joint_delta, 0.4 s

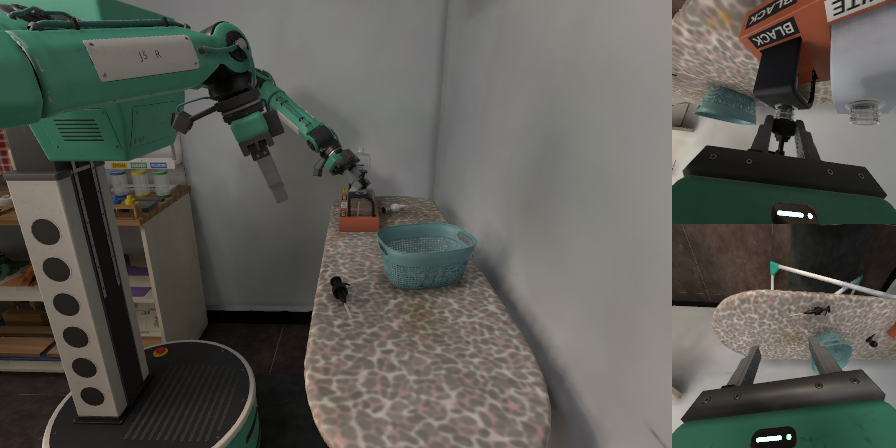R joints 65 73 -64 136 72 -83 47, 461 -297 1005, 33 8 -94, -25 97 0, 71. L joints 69 68 -100 108 42 -15 35, 614 297 853, 64 -46 -62, 58 81 0, 31. Torso joints 650. Base. Camera 579 -910 1170, -4 94 -35, 100 4 -1

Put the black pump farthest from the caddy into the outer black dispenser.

L329513663495337560596491 B500500500
